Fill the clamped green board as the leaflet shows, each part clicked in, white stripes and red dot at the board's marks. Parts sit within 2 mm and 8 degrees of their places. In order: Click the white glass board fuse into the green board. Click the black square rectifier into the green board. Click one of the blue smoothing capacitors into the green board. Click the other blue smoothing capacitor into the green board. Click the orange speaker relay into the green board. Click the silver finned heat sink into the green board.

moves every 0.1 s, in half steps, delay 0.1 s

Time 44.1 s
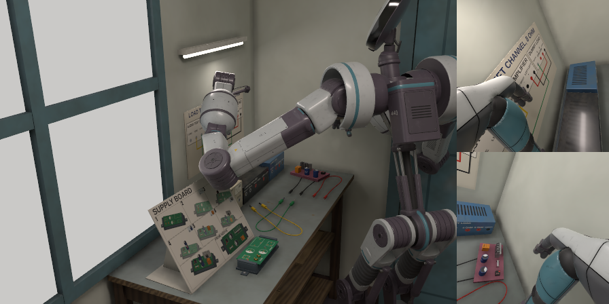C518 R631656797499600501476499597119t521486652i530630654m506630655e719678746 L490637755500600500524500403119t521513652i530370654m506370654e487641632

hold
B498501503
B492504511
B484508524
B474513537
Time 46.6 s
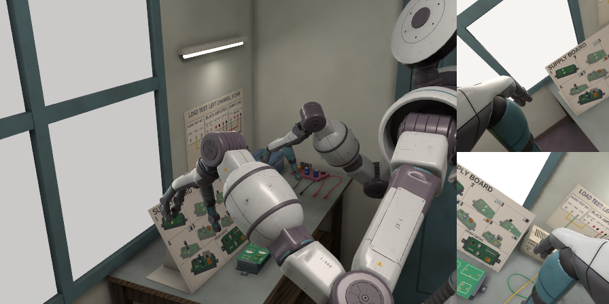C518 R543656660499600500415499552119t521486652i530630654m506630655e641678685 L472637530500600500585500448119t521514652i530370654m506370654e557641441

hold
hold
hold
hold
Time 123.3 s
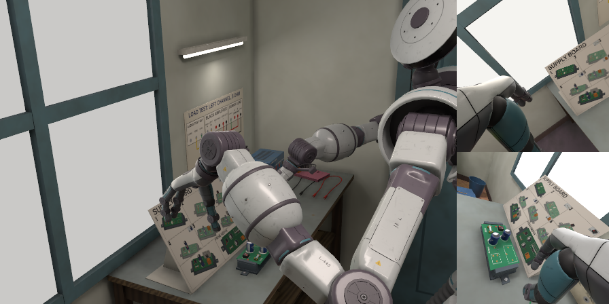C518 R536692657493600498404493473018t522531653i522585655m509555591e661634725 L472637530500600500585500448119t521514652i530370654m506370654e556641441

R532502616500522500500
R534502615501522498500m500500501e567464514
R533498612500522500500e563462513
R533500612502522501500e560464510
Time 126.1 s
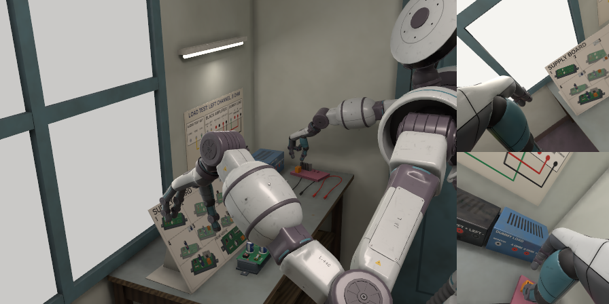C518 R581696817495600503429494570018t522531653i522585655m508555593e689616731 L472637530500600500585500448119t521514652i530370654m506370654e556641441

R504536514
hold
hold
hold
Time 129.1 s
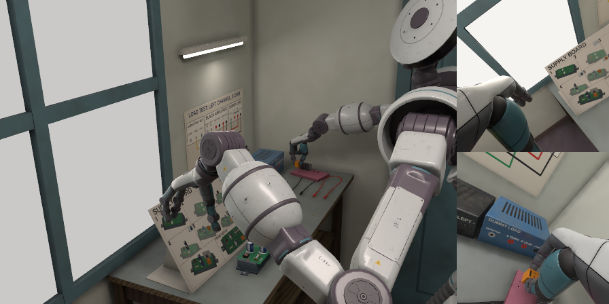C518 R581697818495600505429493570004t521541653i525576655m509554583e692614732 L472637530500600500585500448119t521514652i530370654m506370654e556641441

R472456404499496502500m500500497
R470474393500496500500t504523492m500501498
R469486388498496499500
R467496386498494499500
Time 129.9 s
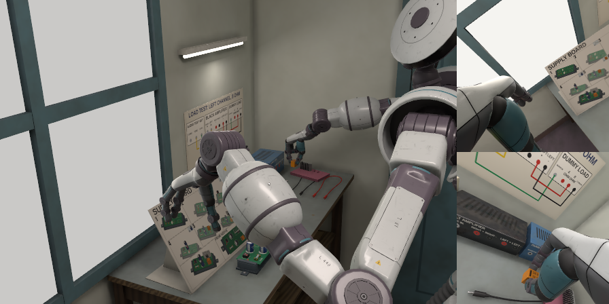C518 R571688778495600505425492566004t521541653i525576655m509555579e702610731 L472637530500600500585500448119t521514652i530370654m506370654e556641441

R467500386500494500500
R470504384498494499500
R467500386498494499500
R469498388498494499500
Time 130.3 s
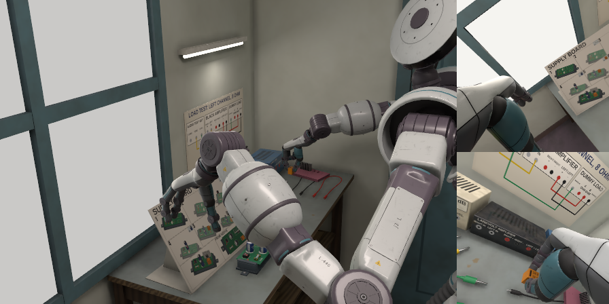C518 R565688755494600505423493563004t521541653i525576655m509555579e701612730 L472637530500600500585500448119t521514652i530370654m506370654e556641441

R469500386e473522500
R467500386500496500500e468522501
R467500386500494500500
R467502386500494500500t505523492m500501499
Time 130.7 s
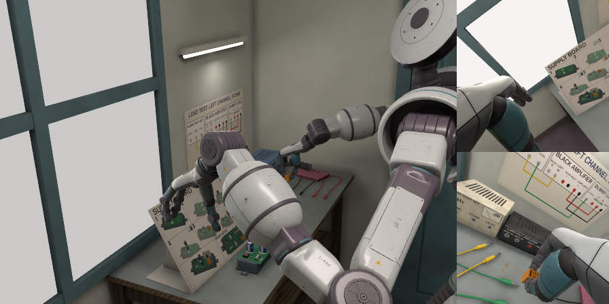C518 R559688733494600505421493561004t521541653i525576655m509555579e696617730 L472637530500600500585500448119t521514652i530370654m506370654e556641441

R469500386498494499500
R468500384498494499500
R467498386500494500500e442538493
R467500386500494500500e434538491
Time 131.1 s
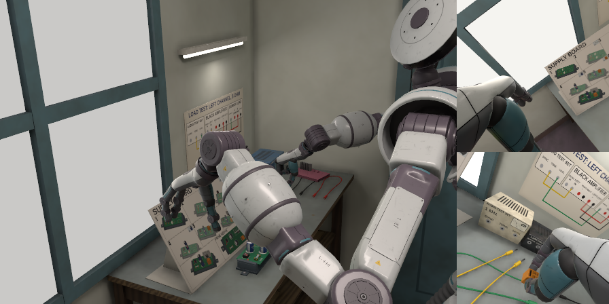C518 R553688710494600504419493558005t522541653i525576655m509556579e687625729 L472637530500600499585500448119t521514652i530370654m506370654e556641441

R467500386500494500500e431542488
R468502384e426548482
R468500384501494498500e421548478
R467500386501494498500e418546473
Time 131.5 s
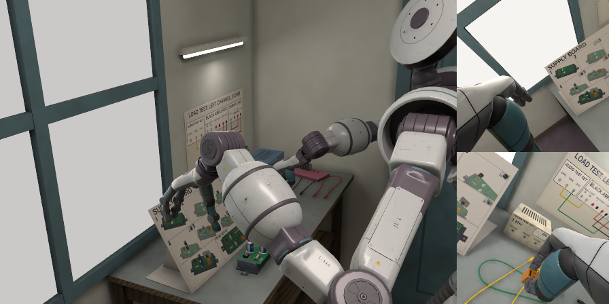C518 R546688684493600504417492555005t522541653i525576655m509556579e670635725 L472637530500600499585500448119t521514652i530370654m506370654e556641441

R470502384500494500500e417548469
R470500384500496500500e415546464
R470500384500494500500e412546459
R468500384500494500500e409544454
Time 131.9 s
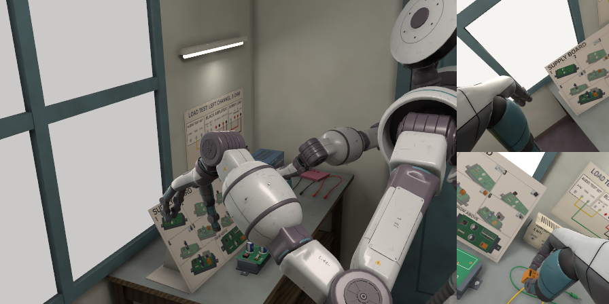C518 R540688661494600504415493551005t522541653i525576655m509556579e653645718 L472637530500600499585500448119t521514652i530370654m506370654e556641441

R470508384501494498500e411544450
R469512386e413544442
R472524400500496500500e427542443
R479546418e450542450
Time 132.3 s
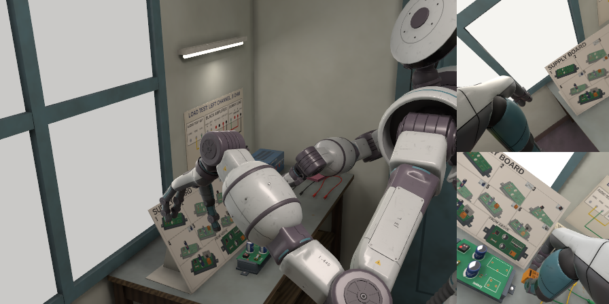C518 R535689641494600504413493549005t522541653i525576655m509556579e640651710 L472637530500600499585500448119t521514652i530370654m506370654e556641441

R488556448e477536464
R496554478t506523492i503477491e500524479
R499538496
R501520502
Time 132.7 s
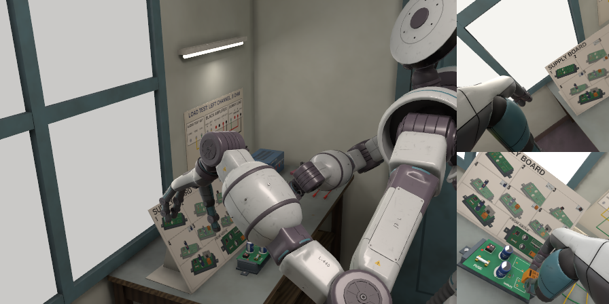C518 R532699629494600504412493548005t523541653i525576655m509556579e633658702 L472637530500600500585500448119t521514652i530370654m506370654e556641441

hold
hold
hold
hold
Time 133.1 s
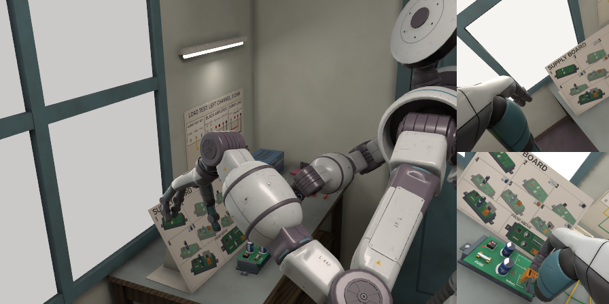C518 R532701629494600503412493548005t525541653i525576655m509556579e634659702 L472637530500600500585500448119t521514652i530370654m506370654e556641441

R498502501501496498500
R498504501501492496500t502524492
R498508501501492496500
R500510500
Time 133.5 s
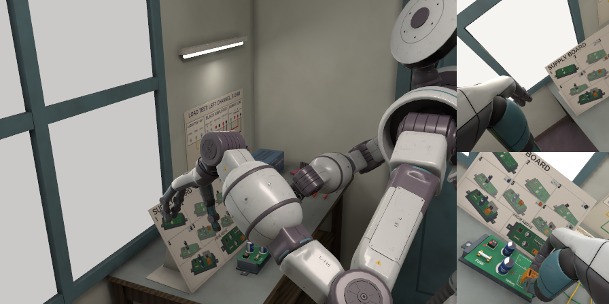C518 R532702630495600504411494545005t524541653i525576655m509556579e634659702 L472637530500600500585500448119t521514652i530370654m506370654e556641441

R500512500
R500512500
R500512500
R500512500
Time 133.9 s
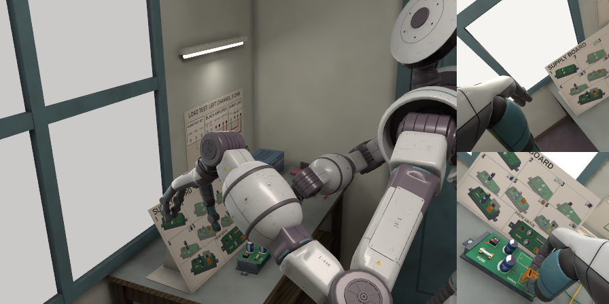C518 R532704630496600504410494544005t524541653i525576655m509556579e634659702 L472637530500600500585500448119t521514652i530370654m506370654e556641441

R500516500
R500518500
R500520500
R500522500
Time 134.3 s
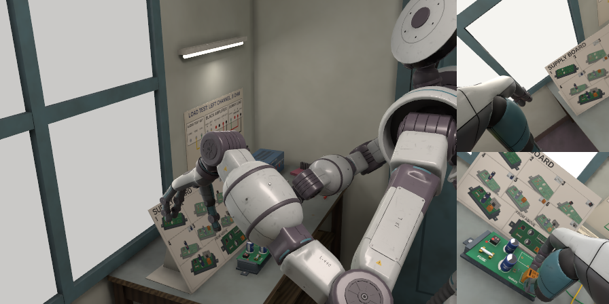C518 R532706629495600504410494544005t524541653i525576655m509556579e635660702 L472637530500600500585500448119t521514652i530370654m506370654e556641441

hold
hold
R500508500t501512497i501488497
R500500500t500499500i500499500e496494505
R500500500i501500500
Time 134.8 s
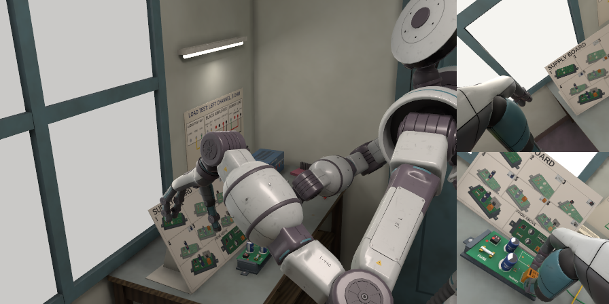C518 R532706629495600504410494544005t523541653i524577655m509556579e635660702 L472637530500600500585500448119t521514652i530370654m506370654e556641441

Rt500499500i500500499
R502500501
R502496501t500499500i500501500
R500478500t500495500i500504500m500500501
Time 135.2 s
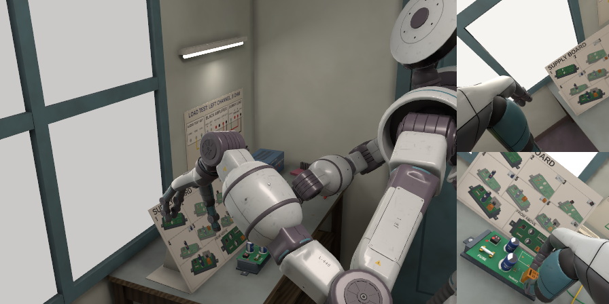C518 R532706630496600504410494544008t523539653i524579655m509556579e635659702 L472637530500600500585500448119t521514652i530370654m506370654e556641441

R501456504t499494500i499505500m500499506
R508442530500504500500m500500507
R520442560500508500500t499498500i499501500m500500507e526464539
R528456588500514500500m500500505e546462547
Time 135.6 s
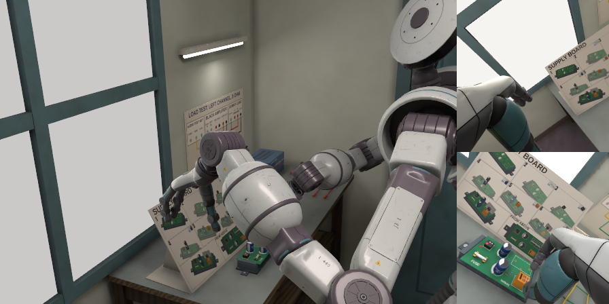C518 R533697633496600504411494545016t523534653i523584655m509556585e635657704 L472637530500600500585500448119t521514652i530370654m506370654e556641441

R533472604500522500500t499500500e560466545
R536492609500528500500m500500503e566476539
R534496610500532500500m500500503e564478532
R536500611500534500500e561482527
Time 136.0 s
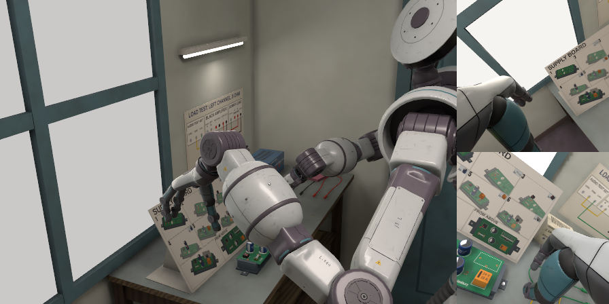C518 R539692653495600504419494558016t522533653i523583655m509555590e646650713 L472637530500600500585500448119t521514652i530370654m506370654e556641441

R536498611500534500500m500500502e559480526
R538502610500534500500m500499502e558478524
R536500611502532501500e554476521
R533500612502532501500e551476517
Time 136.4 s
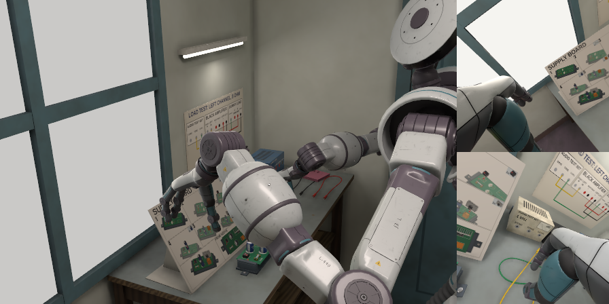C518 R546692676496600504435494576015t522533653i523583655m509555592e658646719 L472637530500600500585500448119t521514652i530370654m506370654e556641441

R536502611501534498500e547478516
R536500611501534498500e545476516
R536500609500534500500e543476515
R536502609502534501500e540478512
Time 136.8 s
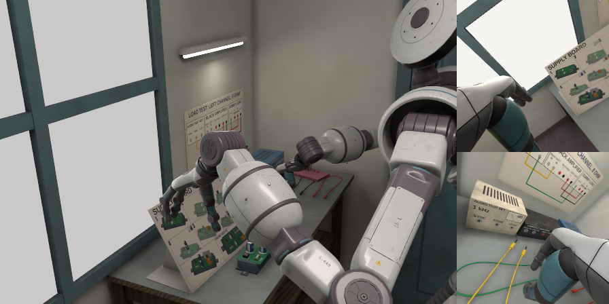C518 R553692698498600505454495589015t522533653i523583655m509554593e669641722 L472637530500600500585500448119t521514652i530370654m506370654e556641441

R536500611502534501500e536478511
R536498611500532500500e533478510
R536500611500532500500e531480509
R536500609500532500500e525482507
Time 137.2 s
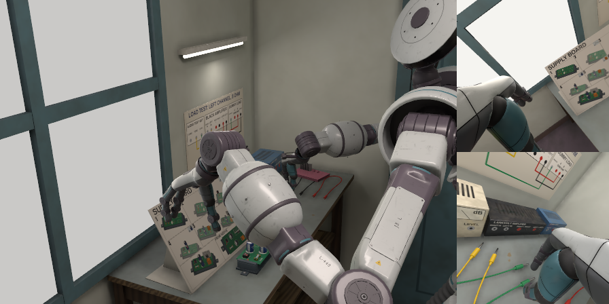C518 R560692720499600505475495597015t522533653i523583655m509554593e677637725 L472637530500600500585500448119t521514652i530370654m506370654e556641441

R534498610502534501500e519482506
R536500611500534500500e515484507
R536500609500534500500e511486505
R536502609501532498500e507490504
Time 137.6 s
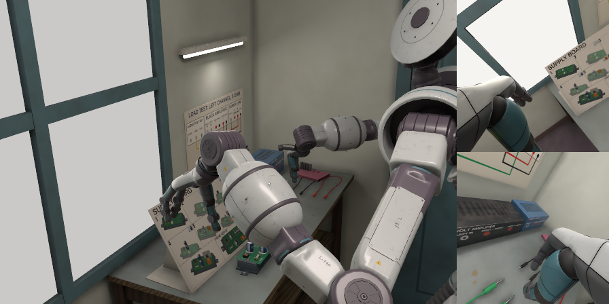C518 R567692742500600504499496600015t522533653i523583655m509554593e681633726 L472637530500600500585500448119t521514652i530370654m506370654e556641441

R536498611502532501500e503490505
R538500612502534501500e499492504
R536500609500534500500e493494504
R534498608500532500500e487494502
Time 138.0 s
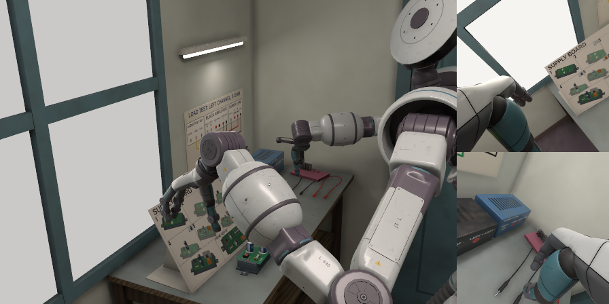C518 R574692765501600504522496598015t522533653i523583655m509554593e682631727 L472637530500600500585500448119t521514652i530370654m506370654e556641441

R536502609501532498500e482496503
R536500609502532499500e476496503
R534500608502534501500e468498503
R534500608502534501500e462498501
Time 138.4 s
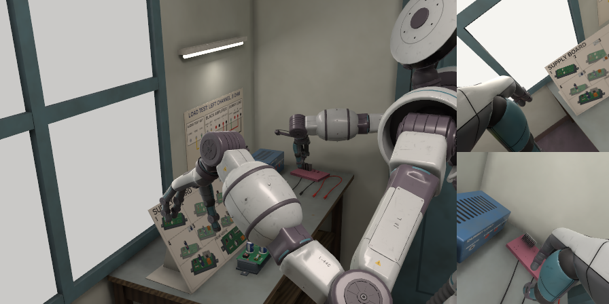C518 R581692787502600503543496590015t522533653i523583655m509554593e679630728 L472637530500600500585500448119t521514652i530370654m506370654e556641441

R534500608500532500500e454498501
R534502608501530498500e446496500
R533506606502528499500e437494500
R532516603502524499500e434494497
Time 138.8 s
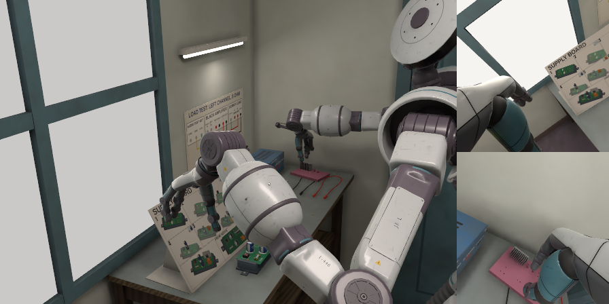C518 R588692809502600501562498578015t522533653i523583655m509554593e669629728 L472637530500600500585500448119t521514652i530370654m506370654e556641441

R530522595502516499500e435494495
R522538567502508499500e446502492
R512544537e465508492
R504534514504500499500e483510493
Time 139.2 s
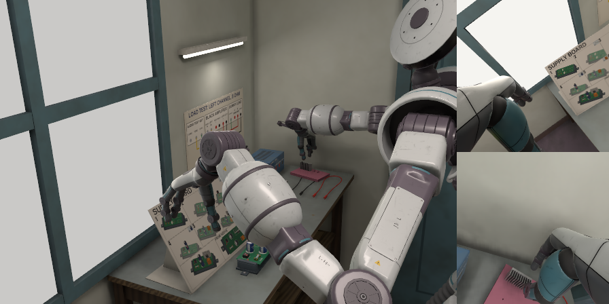C518 R593698826503600500570498571015t522533653i523583655m509554593e656628727 L472637530500600499585500448119t521514652i530370654m506370654e556641441

hold
hold
R499500498502500501500
R498502499
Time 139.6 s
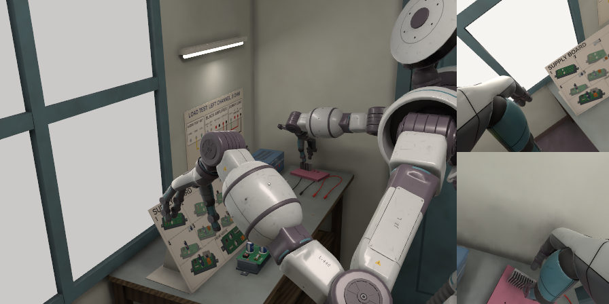C518 R594701827503600502570497571015t522533653i523583655m509554593e654629726 L472637530500600500585500448119t521514652i530370654m506370654e556641441

R495508503
R491520508502500501500
R491530508
R494534505502500501500
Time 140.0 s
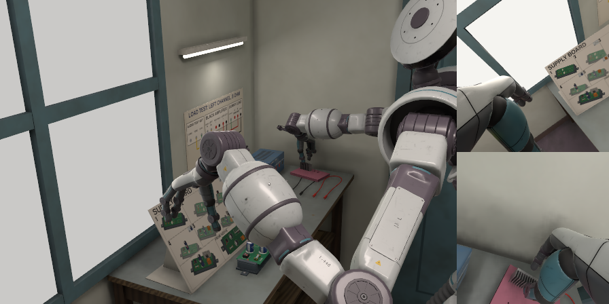C518 R592703828502600502570497571015t522533653i523583655m509554593e652629726 L472637530500600500585500448119t521514652i530370654m506370654e556641441

R499524502
R500512500
hold
hold
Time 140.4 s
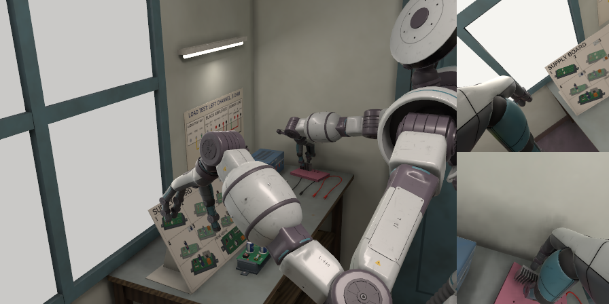C518 R592708828502600503570496571015t522533653i523583655m509554593e649631725 L472637530500600500585500448119t521514652i530370654m506370654e556641441

hold
Rt500502500i500498500
Rt499505500i500495500
hold
Rt500504500i501495500
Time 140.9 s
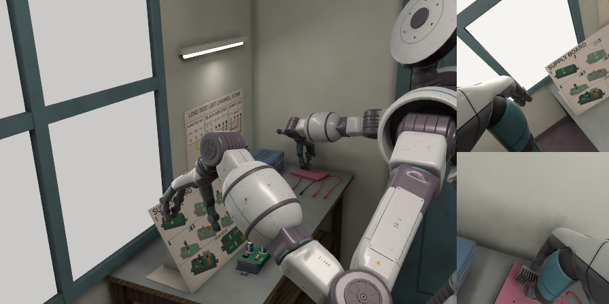C518 R592708828502600503570496571011t521537653i523580655m509554593e649631724 L472637530500600500585500448119t521514652i530370654m506370654e556641441

Rt500504500i500501500
Rt500504500i500501500
Rt501507498i501491498m500500499
Rt502514495i503481494m500499496
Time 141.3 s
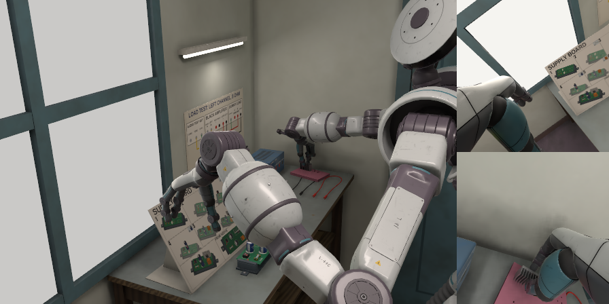C518 R592707828502600503570496571006t521541653i523579655m509554593e649631725 L472637530500600500585500448119t521514652i530370654m506370654e556641441

R500496500t502520492i504475491
R498478499i504477492m500500496
R497454495500496500500t503521493m500500496
R491426483500486500500m500500496
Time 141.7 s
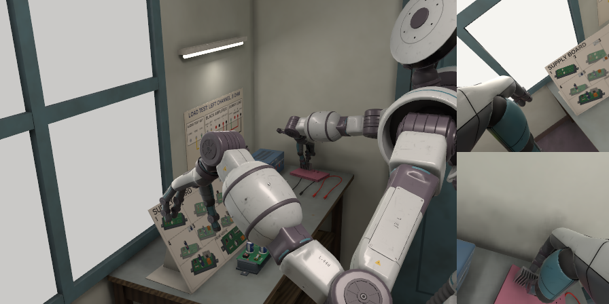C518 R592705828502600503570496571003t520541652i524576654m509554588e650631725 L472637530500600500585500448119t521514652i530370654m506370654e556641441

R488414465500476500500m500500496
R479422444498460501500e602474520
R476444428498446501500m500500496
R472466419496438499500
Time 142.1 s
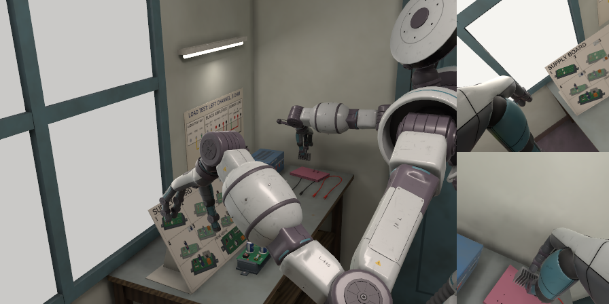C518 R589690820502600504554496584003t521541652i525575654m509554583e665627728 L472637530500600500585500448119t521514652i530370654m506370654e556641441

R468482417496436499500t504521493m500501497
R468490419496436501500
R468496419496436501500
R470498418498436501500m500501499e569472500
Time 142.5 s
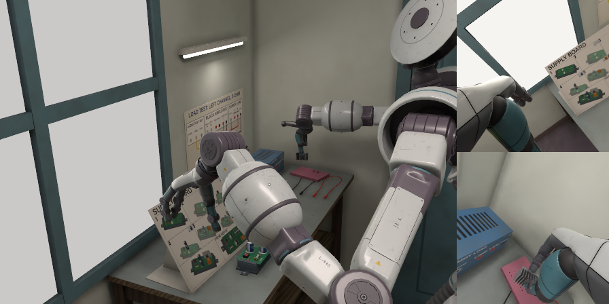C518 R582686801501600504508496600004t521541652i525575654m509555580e686623730 L472637530500600500585500448119t521514652i530370654m506370654e556641441

R470500418498434501500
R470500418496434501500
R468502417496436501500
R466500419495436503500
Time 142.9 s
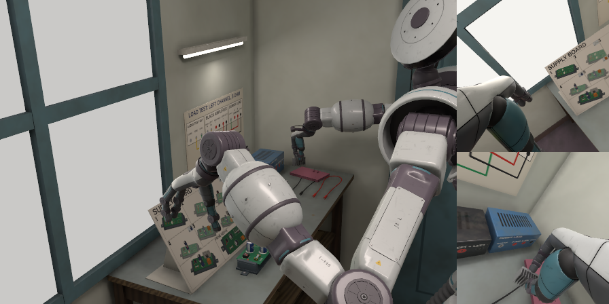C518 R576686784500600504464497593004t521541652i525575654m509556579e697618730 L472637530500600500585500448119t521514652i530370654m506370654e556641441

R468500419496436501500
R468502417496436501500
R468500417496436501500
R468500417495436503500e512482502
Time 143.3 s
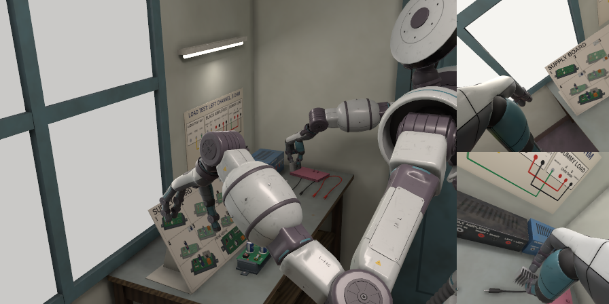C518 R570686770499600502432498573004t521541652i525575654m509556579e701616729 L472637530500600500585500448119t521514652i530370654m506370654e556641441

R468500419495434503500
R468500419496434501500
R468502417496436501500t505521493
R467500417496436501500
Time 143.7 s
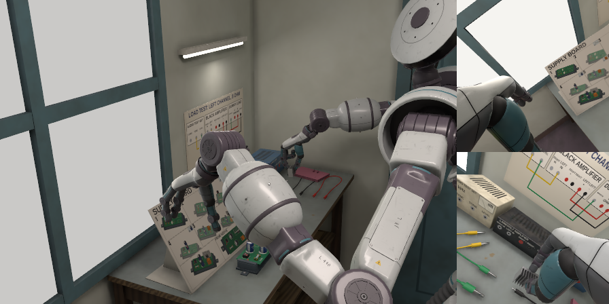C518 R564686753499600501407499536004t521541652i525575654m509556579e701614730 L472637530500600500585500448119t521514652i530370654m506370654e556641441

R468500419496436501500
R466502419496436501500
R467502417496436501500
R467502417496436501500
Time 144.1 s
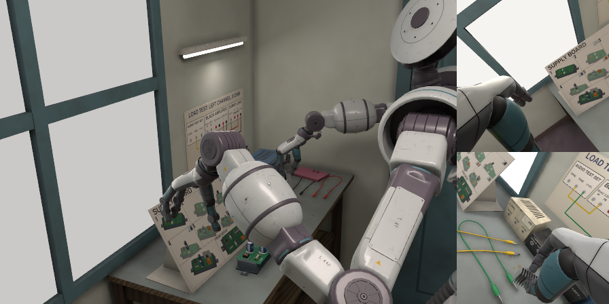C518 R558686737499600499400499494004t522541653i525575654m509556579e697616730 L472637530500600500585500448119t521514652i530370654m506370654e556641441

R467500417496436501500
R467500417496434499500e433528501
R465500416496434499500e425528498
R465500416496436499500e418528496
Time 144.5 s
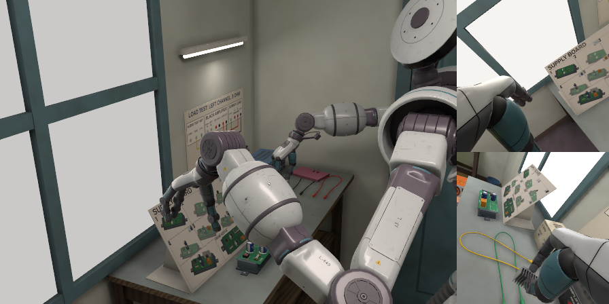C518 R552686720500600497413498451004t522541653i525575654m509556579e686622730 L472637530500600499585500448119t521514652i530370654m506370654e556641441

R465500416496436499500e415532491
R465500414496436499500e407530489
R465500414496436499500e402526485
R465500414496436499500e399522482
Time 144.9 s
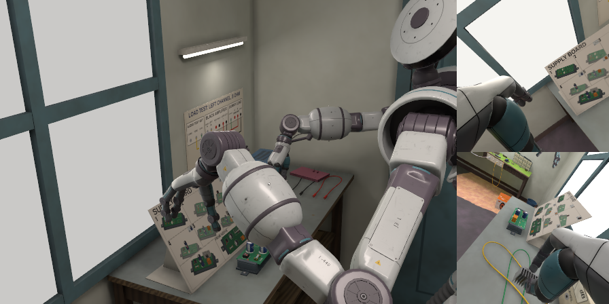C518 R545686702501600495446497416004t522541653i525575654m509556579e665629728 L472637530500600499585500448119t521514652i530370654m506370654e556641441

R467500417496436499500e396520479
R467500415496436499500e393518474
R465498414496436499500e390514469
R465500414499436498500e388510464
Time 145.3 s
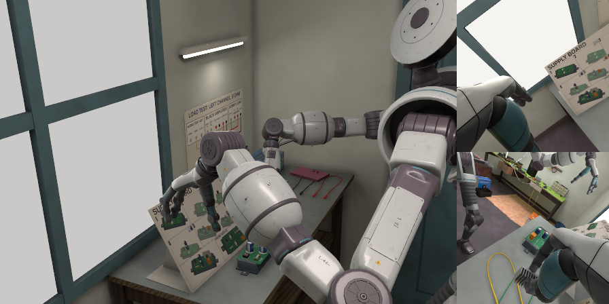C518 R539686685503600494487494401004t522541653i525575654m509556579e646632723 L472637530500600499585500448119t521514652i530370654m506370654e556641441

R465500414499436498500e387508460
R465500414498434499500e388504456
R467498415498434499500e390500450
R467500415498436499500e391498444
